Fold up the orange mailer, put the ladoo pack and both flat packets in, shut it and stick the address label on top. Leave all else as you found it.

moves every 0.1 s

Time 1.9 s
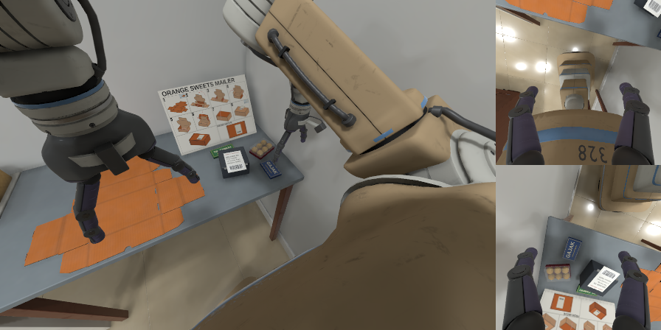C548 R535606362500600500426500432126t500426646i500574647e505510324 L462562283500600500574500567126t500575646i500426647e439487229 E458547

R500498498 L500499498
B502503498
B507509494
B513519489
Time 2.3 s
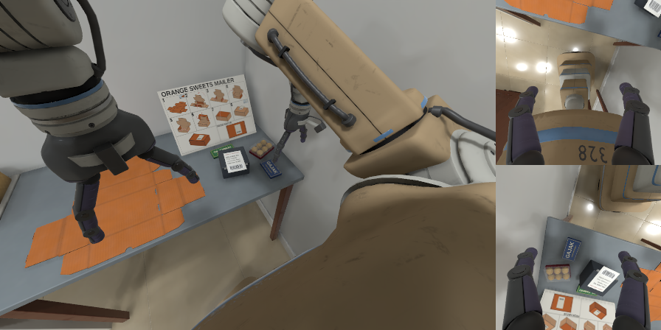C548 R535606361500600500426500432126t500426646i500574647e504510323 L461562283500600500574500567126t500575646i500426647e438487229 E458547

B520528483
R497498498 B527536477
B531542474
B536549470
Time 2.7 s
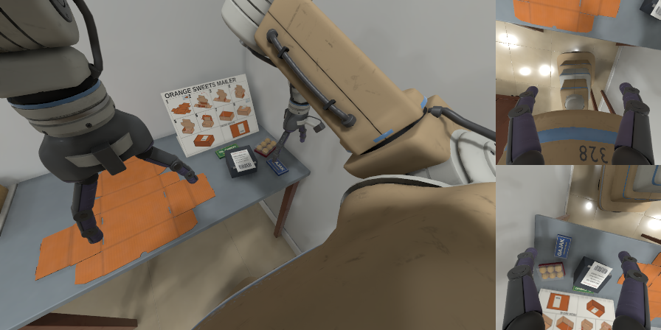C548 R534606362500600500426500432126t500426646i500574647e506510324 L461563283500600500574500567126t500575646i500426647e441487228 E458547

B538552468
B540553467
B541554466
B538551468
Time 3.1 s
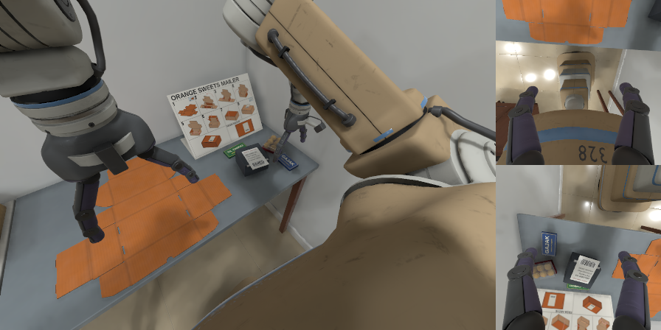C548 R535606362500600500426500432126t500426646i500574647e505510324 L462563283500600500574500567126t500575646i500426647e439487229 E458547

B535548470
B533544473
B527536478
B521529482
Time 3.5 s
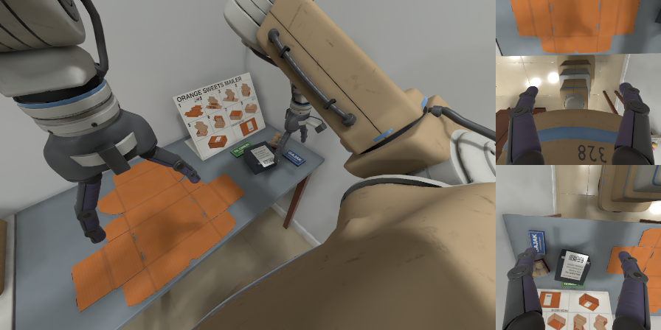C548 R536606362500600500426500432126t500426646i500574647e508510324 L462563283500600500574500567126t500575646i500426647e442487229 E458547

B514520487
B508511493
hold
hold
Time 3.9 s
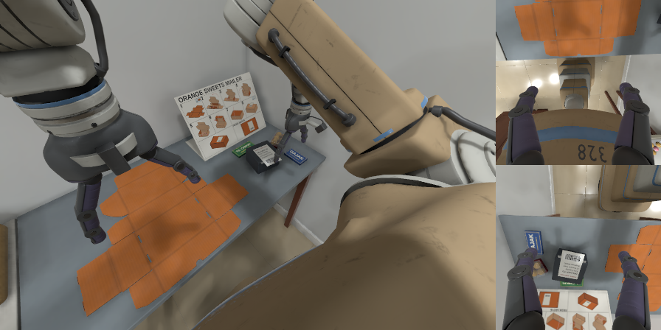C548 R536606361500600500426500432126t500426646i500574647e506510324 L462562282500600500574500567126t500575646i500426647e440486229 E458547

hold
hold
hold
hold
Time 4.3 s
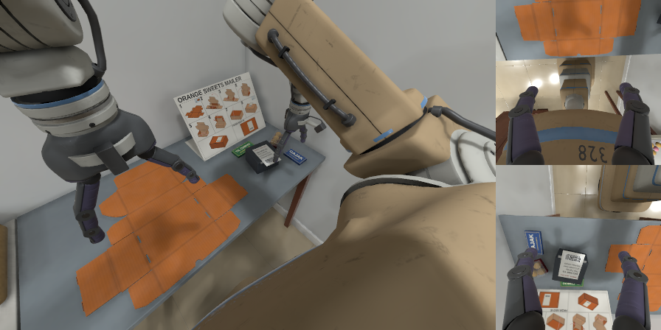C548 R535606362500600500426500432126t500426646i500574647e505510324 L462563283500600500574500567126t500575646i500426647e439487229 E458547

hold
hold
E503501
E520507
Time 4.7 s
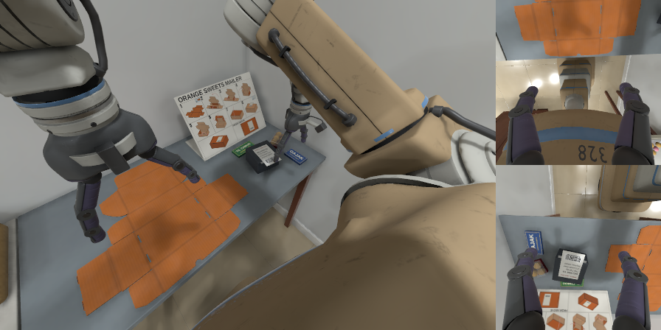C548 R536606361500600500426500433126t500426646i500574647e506510324 L462562283500600500574500567126t500575646i500426647e439487229 E458548

E550518
E584530
E611539
E624544
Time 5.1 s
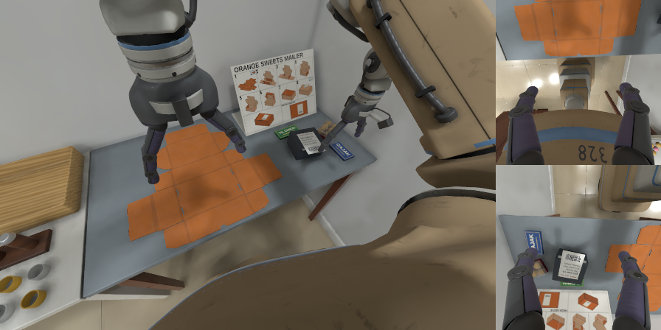C555 R580604342500600500407500462126t500426646i500574647e539507317 L483560294500600500593500537126t500575646i500426647e443484251 E479555

E619542
E596534
E562522
hold
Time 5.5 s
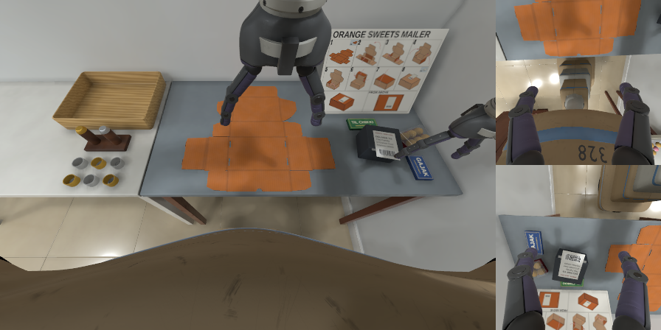C563 R617601305500600500400500500126t500426646i500574647e569504297 L509557297500600500600500499126t500575646i500426647e456481273 E501563

hold
hold
hold
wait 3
R501498501501499499500
